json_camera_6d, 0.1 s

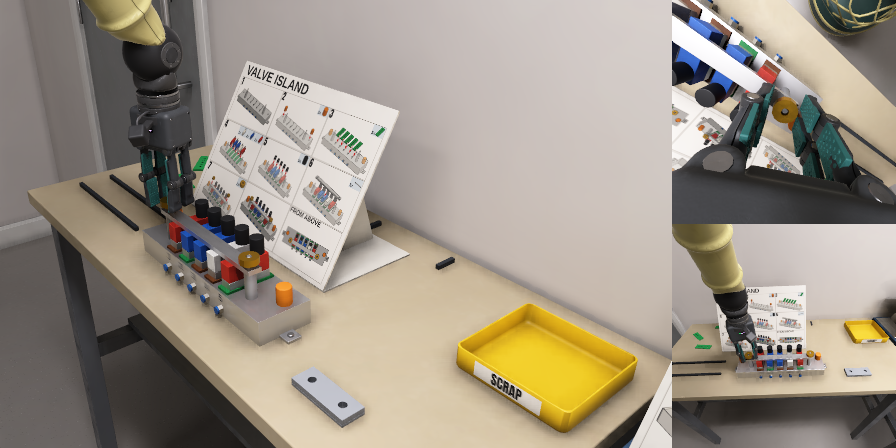R -271 -48 1099, 0 89 45, -86 -23 45, 35. Camera 570, 0 -89 -45
{"arm": {"position": [-0.271, -0.048, 1.099], "rotation": [-0.507, 0.387, -0.770, -0.862, -0.233, 0.450], "gripper": 0.035}}

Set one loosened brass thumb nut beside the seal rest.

{"arm": {"position": [-0.270, -0.048, 1.099], "rotation": [-0.505, 0.387, -0.771, -0.863, -0.233, 0.448], "gripper": 0.035}}
